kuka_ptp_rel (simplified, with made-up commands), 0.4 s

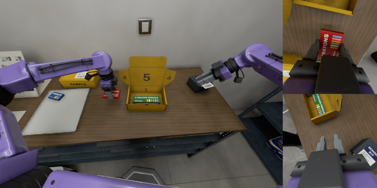R joints 117 54 62 75 -8 -89 -48, 586 -256 200, 5 65 -75, 100 -9 0, 26. L joints 120 49 60 102 -43 -96 -9, 508 228 121, 0 1 -100, -100 -9 0, 59. Torso joints 718. Base. Head 7 49. Camera 127 9 580, 65 8 -76, 12 -99 0

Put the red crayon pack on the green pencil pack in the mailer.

R: PTP_REL {A1 0.06, A2 0.04, A3 0.00, A4 0.06, A5 -0.01, A6 -0.01, A7 0.04}
L: PTP_REL {A1 -4.10, A2 -15.85, A3 2.76, A4 -11.19, A5 2.70, A6 2.17, A7 3.24}
L: GRIP(57.1)
